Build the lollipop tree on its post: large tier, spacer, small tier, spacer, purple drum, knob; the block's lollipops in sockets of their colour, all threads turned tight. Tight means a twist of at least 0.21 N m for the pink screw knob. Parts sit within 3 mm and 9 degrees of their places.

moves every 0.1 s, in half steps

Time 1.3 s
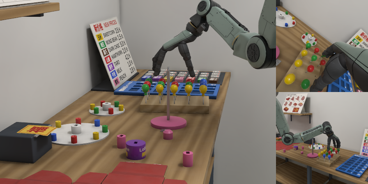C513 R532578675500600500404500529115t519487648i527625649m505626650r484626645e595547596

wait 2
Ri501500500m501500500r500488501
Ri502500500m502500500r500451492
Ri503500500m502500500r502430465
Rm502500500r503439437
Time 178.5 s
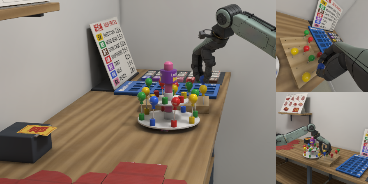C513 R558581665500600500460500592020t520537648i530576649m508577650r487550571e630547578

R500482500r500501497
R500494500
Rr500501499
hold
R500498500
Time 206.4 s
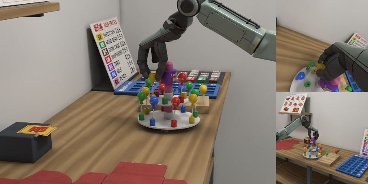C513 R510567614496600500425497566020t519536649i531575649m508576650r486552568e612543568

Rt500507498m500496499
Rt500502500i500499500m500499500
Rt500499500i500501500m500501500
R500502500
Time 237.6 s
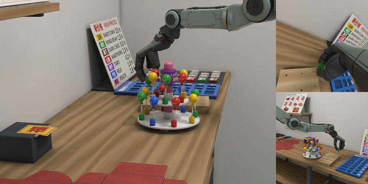C513 R508586685500600500426500567020t520538648i531576649m508577649r486549574e595514609

R500464500r500501497
R500468500
R500482500t501514496i499494499r500501497
hold
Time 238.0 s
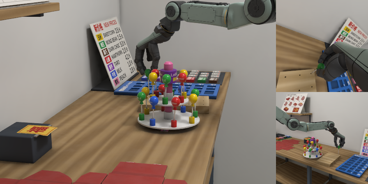C513 R508578685500600500426500567020t520538648i531576649m508577649r486550570e595515608

hold
Rt501513496i499495498m499492497r500501498
R500498498
R505486490t500512496r500501499
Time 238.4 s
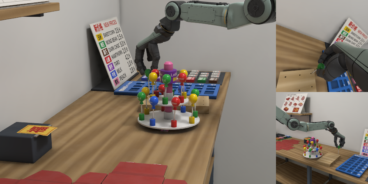C513 R508578685500600500426500567020t520538648i531576649m508577649r486551568e595515608

R508474479500498500500t501513496
R513466461500496500500t501515496i499494499m500491497
R518464447500492500500t501517495i499493498
R523464438500488498500m500490496
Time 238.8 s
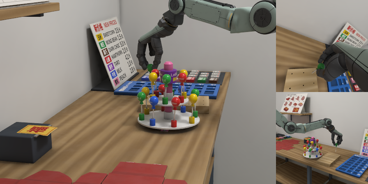C513 R510571677499600501424499565020t520538648i531576650m508577650r486551567e600523602

R526462428498486498500i499492498m500489496
R528462420498482500500t501516495m500490496
R531462414498480500500
R531462412498480498500
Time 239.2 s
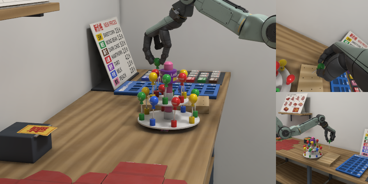C513 R516564662499600501417499556019t520538648i531576650m508577649r486551567e607533593

R533464410498478498500t501515496i499494498m500491497
R531470410498480498500t501514496
R531478414498484498500
R526490422498486498500t501514496i499495499
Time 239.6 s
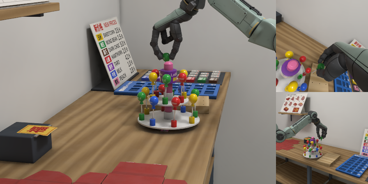C513 R524556640499600502409499542020t520537648i531575649m508577650r486551567e613540584

R519508441496490498500
R513520463t501513497m499492497
R505526482498498500500
R500524496t501512496
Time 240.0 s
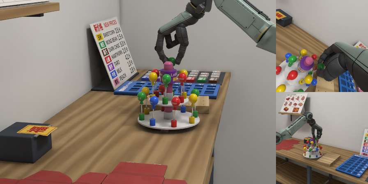C513 R526559630500600501407499538020t520537648i531576650m508577650r486551567e617543579

R502514500t501511497i499496499
Rt500510497m500493498
hold
Rt500511497
